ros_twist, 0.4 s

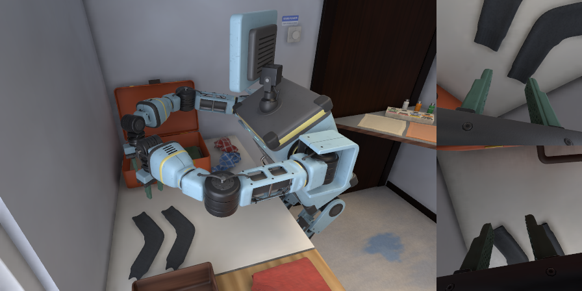R 626 -154 165, 0 6 -100, -99 -13 -1, 42. L 588 7 158, 8 -12 -99, 80 60 -1, 44. Base. Camera 546 778 773, -23 -83 -50, -96 29 -3

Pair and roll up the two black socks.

right_twist: {linear: {x: 0.025, y: 0.056, z: -0.025}, angular: {x: 0.05, y: 0.01, z: -0.66}}
right_gripper: {position: 0.042}
left_twist: {linear: {x: 0.059, y: 0.130, z: -0.029}, angular: {x: -0.01, y: 0.00, z: 0.22}}
left_gripper: {position: 0.044}
cmd_vel: {linear: {x: 0.000, y: 0.000}, angular: {z: 0.000}}
